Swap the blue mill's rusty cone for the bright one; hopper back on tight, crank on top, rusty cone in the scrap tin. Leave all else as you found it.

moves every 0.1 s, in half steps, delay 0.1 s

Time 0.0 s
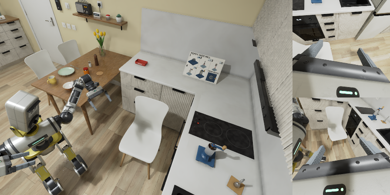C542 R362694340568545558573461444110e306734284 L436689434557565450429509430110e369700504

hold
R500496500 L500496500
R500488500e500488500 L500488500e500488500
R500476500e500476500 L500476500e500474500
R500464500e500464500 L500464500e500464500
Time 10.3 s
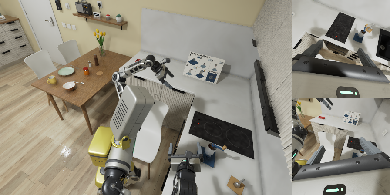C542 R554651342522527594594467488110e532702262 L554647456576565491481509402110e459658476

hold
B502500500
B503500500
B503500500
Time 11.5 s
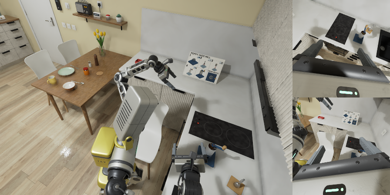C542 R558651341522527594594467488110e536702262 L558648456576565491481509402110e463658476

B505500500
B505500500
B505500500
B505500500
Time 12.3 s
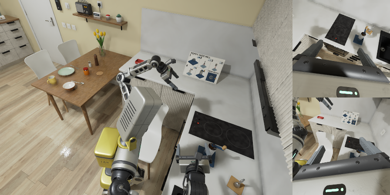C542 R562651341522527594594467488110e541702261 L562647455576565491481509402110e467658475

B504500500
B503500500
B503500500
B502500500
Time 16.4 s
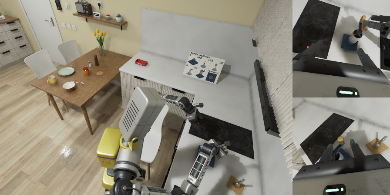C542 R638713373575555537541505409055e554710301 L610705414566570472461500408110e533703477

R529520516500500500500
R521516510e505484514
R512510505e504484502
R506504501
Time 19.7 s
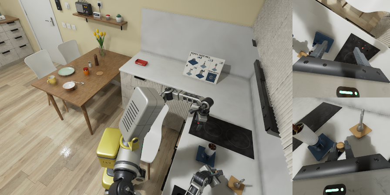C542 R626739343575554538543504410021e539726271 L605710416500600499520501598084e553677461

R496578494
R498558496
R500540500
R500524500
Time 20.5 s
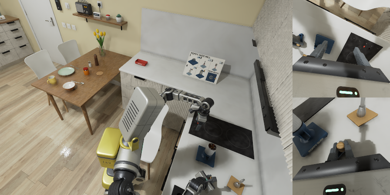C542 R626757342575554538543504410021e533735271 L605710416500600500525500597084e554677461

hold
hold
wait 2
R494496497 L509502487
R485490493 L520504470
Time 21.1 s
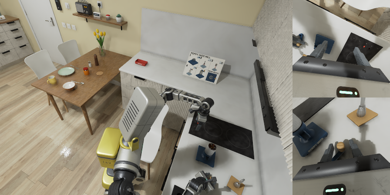C542 R626757342575554538543503410050e533735271 L605710416500600500525500597084e554677461

R475482486 L536508447500498500500
R464472483e485492467 L548510430e541488436
R463462487500502502500e492488471 L555512417500498498500
R466456499498504504500 L557512415500496498500
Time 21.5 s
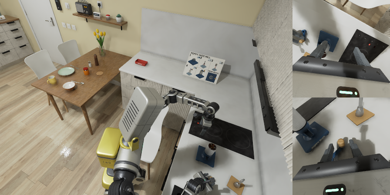C542 R620753340575554538543503410050e530735267 L612712405499600500524500597084e560676451

R480448520495504508500 L557514417
R495442539491506511500 L554512423500498500500
R504440550491508513500 L541508440500498498500
R506446550491508513500 L527506462500498498500
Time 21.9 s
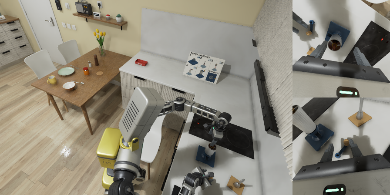C542 R615742343574559533540502408050e535731269 L624714387499600500522500598084e569675430

R503458540493506509500 L513502483
R502472526495504506500
hold
R500496504
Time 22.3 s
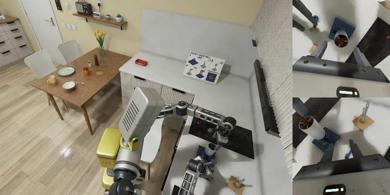C542 R616733352570566526535500406050e545724279 L628715382500600500521500598084e570675422

R500500500 L500500500
hold
L500502500
L500512500500502500500
L500524500500504500500
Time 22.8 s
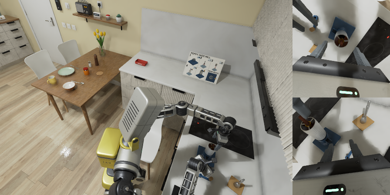C542 R616732352570566526535500406050e545724280 L628715382500600500521500598084e570675423

L500540502500508500500
L500554500500512500500
L500562500500514500500
L500560500500514500500
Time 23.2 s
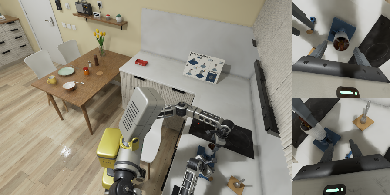C542 R616732352570566526535500406050e545724280 L628723382500600500527500596084e571679425

L500546500500510500500
L500530500500506500500
L500514500
hold
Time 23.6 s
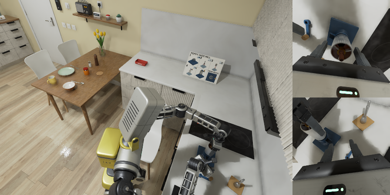C542 R616732352570566526535500406050e545724280 L628733382500600500535500594084e571684426

hold
L500500500500500500460
L500500500500500500460
L500500500500500500460
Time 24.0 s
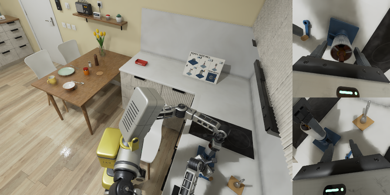C542 R616732352570566526535500406050e545724280 L628734382500600500535500594069e571685426

L500500500500500500460
L500500500500500500490
L500500500500500500490
L500500500500500500490
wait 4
L500500500500482500500
L500502500500462500500
L500502500500442500500
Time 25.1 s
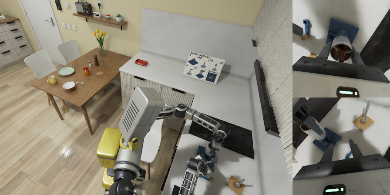C542 R616732352570566526535500406050e545724280 L628734382500600500530500595057e571685426

L500504500500426500500
L500504500500412500500
L500504500500400500500
L500504500500396500500
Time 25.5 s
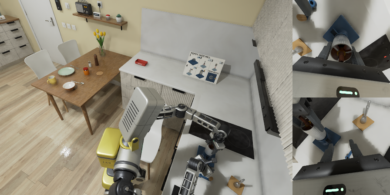C542 R616732352570566526535500406050e545724280 L628734382500600500478500598057e571685426

L500504500500396500500
L500502500500396500500
L500502500500394500500
L500502500500394500500
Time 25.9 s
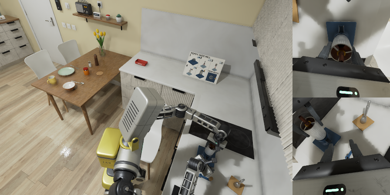C542 R616732352570566526535500406050e545724280 L628734382500600500415500553057e571685426

L500502500500396500500
L500502500502396500500
L500502500502396500500
L500502500500396500500
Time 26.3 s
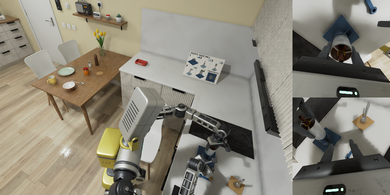C542 R616732352570566526535500406050e545724280 L628734382500600500403500476057e571685426

L500502500500396500500
L500502500500394500500
L500502500500394500500
L500502500500396500500e500490500
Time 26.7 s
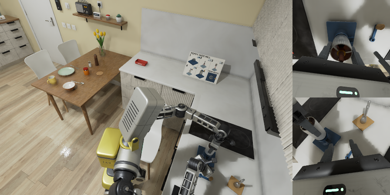C542 R616732352570566526535500406050e545724280 L628734382500600500449500414057e571685426

L500502500500396500500
L500500500500396500500
L500500500500396500500
L500500500500396500500
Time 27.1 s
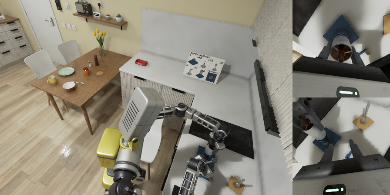C542 R616732352570566526535500406050e545724280 L628734382500600500516500401057e571683426

L500500500500394500500
L500500500500394500500
L500500500500396500500
L500500500500396500500
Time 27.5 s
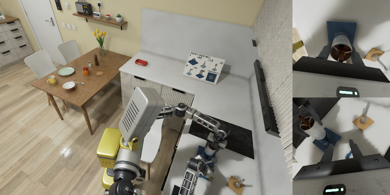C542 R616732352570566526535500406050e545724280 L628734382500600500587500451057e571683426

L500500500500396500500
L500500500500396500500
L500500500500402500500
L500500500500438500500
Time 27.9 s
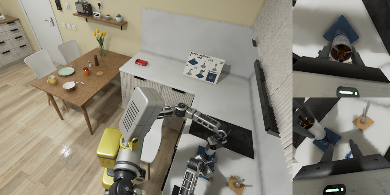C542 R616732352570566526535500406050e545724280 L628733382500600500596500527057e571683426

hold
hold
hold
L500500500500500500512
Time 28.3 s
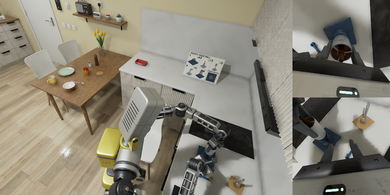C542 R616732352570566526535500406050e545724280 L628733382500600500586500552057e571683426

hold
hold
hold
L500500500500524500500
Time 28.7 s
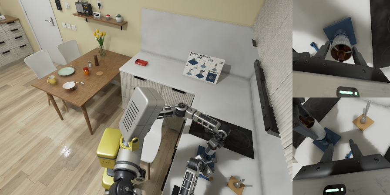C542 R616732352570566526535500406050e545724280 L628733382500600500586500552069e571683426

L500500500500566500500
L500500500500596500500
L500500500500606500500
L500500500500606500500
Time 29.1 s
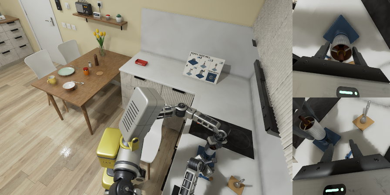C542 R616732352570566526535500406050e545724280 L628733382500600500600500501069e571683426

L500500500500606500500
L500500500500606500500
L500500500500606500500
L500500500500606500500
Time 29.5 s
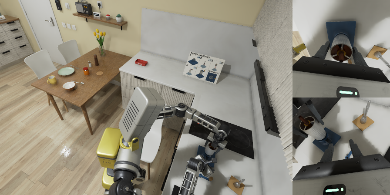C542 R616732352570566526535500406050e545724280 L628733382500600500570500429069e571683426

L500500500500606500500
L500500500500604500500
L500500500500604500500
L500500500500606500500
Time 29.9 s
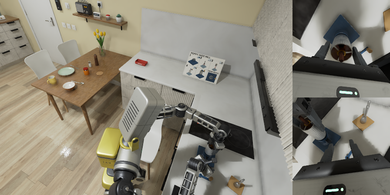C542 R616732352570566526535500406050e545724280 L628733382500600500498500400069e571684426

L500500500500606500500
L500500500500606500500
L500500500500606500500
L500500500500606500500
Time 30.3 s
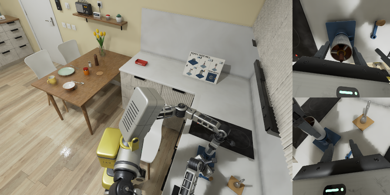C542 R616732352570566526535500406050e545724280 L628733382500600500427500432069e571684426

L500500500500606500500
L500500500500606500500
L500500500500606500500
L500500500500606500500
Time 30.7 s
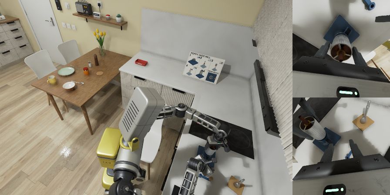C542 R616732352570566526535500406050e545724280 L628733382500600500400500506069e571684426

L500502500500606500500
L500502500500606500500
L502500500500606500500
L502498500500606500500
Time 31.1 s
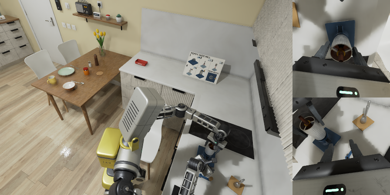C542 R616732352570566526535500406050e545724280 L628734382500600500435500576069e571685427

L500500500500604500500
L500500500500580500500
L500500500500540500500
hold
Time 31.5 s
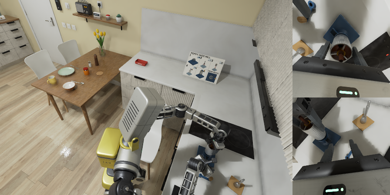C542 R616732352570566526535500406050e545724280 L628733382500600500495500600069e571685426

hold
L500500500500500500460
L500500500500500500460
L500500500500498500460
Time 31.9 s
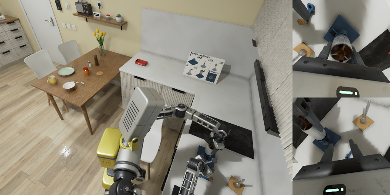C542 R616732352570566526535500406050e545724280 L628733382500600500497500600057e571685426

L500500500500498500490
L500500500500476500490
L500500500500434500490
L500500500500406500500
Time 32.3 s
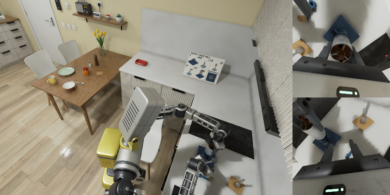C542 R616732352570566526535500406050e545724280 L628733382500600500482500598058e571685426

L500500500500398500500
L500500500500396500500
L500500500500394500500
L500500500500394500500
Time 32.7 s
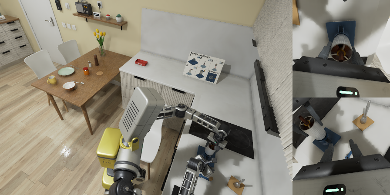C542 R616732352570566526535500406050e545724280 L628733382500600500418500558058e571685426

L500500500500396500500
L500500500500396500500e502494498
L500500500500394500500
L500500500500394500500
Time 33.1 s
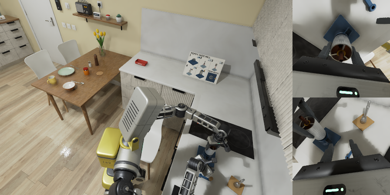C542 R616732352570566526535500406050e545724280 L628733382500600500402500482058e571684426

L500500500500396500500
L500500500500396500500
L500500500500394500500
L500500500500394500500
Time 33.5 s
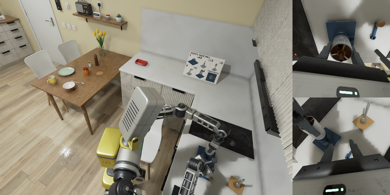C542 R616732352570566526535500406050e545724280 L628733382500600500444500417058e571684426

L500500500500396500500
L500500500500396500500
L500500500500396500500
L500500500500394500500
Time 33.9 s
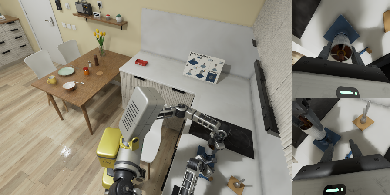C542 R616732352570566526535500406050e545724280 L628733382500600500520500402058e571684426

L500500500500394500500
L500500500500396500500e498490500
L500500500500396500500
L500500500500394500500
